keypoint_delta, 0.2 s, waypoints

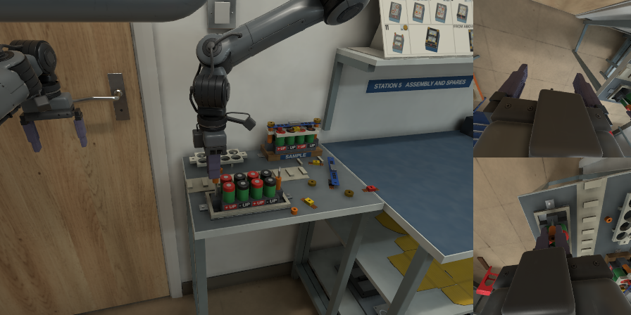R -50 390 612, 0 100 0, -24 0 97, 16. L -436 334 641, 0 100 0, 95 0 30, 94. Base. Camera 507, 1 49 87, 100 -2 0

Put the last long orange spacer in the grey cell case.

R500517500496499515504499484 L500500500 B500500500
